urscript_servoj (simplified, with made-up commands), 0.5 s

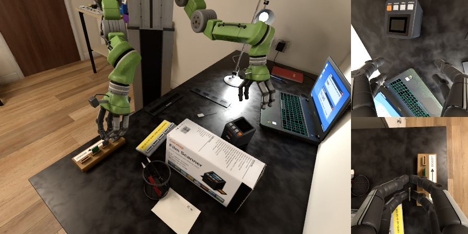R joints -11 18 13 69 130 100 -66, 638 -171 854, 34 -26 -90, -69 -72 -5, 0, tips 18 -7 146, 18 6 146, -18 7 147, -18 -7 147. L joints 24 -20 69 53 30 -98 24, 523 400 894, 31 14 -94, -90 -29 -34, 100, tips 18 58 146, 18 -58 147, -18 -58 147, -18 58 147. Torso joints 759. Base. Camera 1058 -51 1303, -73 17 -66, 15 99 8
right: servoj([-0.1939, 0.3195, 0.2331, 1.2050, 2.2692, 1.7517, -1.1519])
right: rq_move(255)
right: set_thumb([0.018, -0.007, 0.146])
right: set_index([0.018, 0.006, 0.146])
right: set_middle([-0.018, 0.007, 0.147])
right: set_ring([-0.018, -0.007, 0.147])
left: servoj([0.4272, -0.3540, 1.2125, 0.9176, 0.5192, -1.7124, 0.4113])
left: rq_move(53)
left: set_thumb([0.018, 0.058, 0.146])
left: set_index([0.018, -0.058, 0.147])
left: set_middle([-0.018, -0.058, 0.147])
left: set_ring([-0.018, 0.058, 0.147])
set_torso([0.759])
set_base([0.000, 0.000, 0.0000])

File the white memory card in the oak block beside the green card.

right: servoj([-0.0197, 0.4656, 0.1720, 1.0315, 2.3262, 1.6274, -1.2081])
right: set_thumb([0.018, -0.005, 0.146])
right: set_index([0.018, 0.003, 0.145])
right: set_middle([-0.018, 0.002, 0.145])
right: set_ring([-0.018, -0.002, 0.144])
left: servoj([0.4275, -0.3550, 1.2130, 0.9184, 0.5191, -1.7127, 0.4113])
left: set_middle([-0.018, -0.059, 0.146])
left: set_ring([-0.018, 0.059, 0.147])
